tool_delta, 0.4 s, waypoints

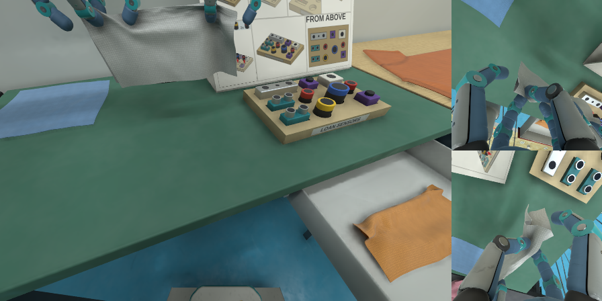R -20 38 298, -6 100 -1, 1 -1 -100, 0, tips 0 -2 120, 50 0 123, 0 10 121, -98 0 107. L -154 37 261, 6 100 2, -10 -1 100, 0, tips 0 5 120, 40 0 123, 0 -6 120, -35 0 123. Base. Head 0 46. Camera 981, 0 72 70, 100 0 0

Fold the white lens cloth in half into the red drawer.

R506492499499500477500t500507495i500500500m500489494r500500500 L486479501498500476500t500482487i501500500m500527478r499500500 B500500500 E500500
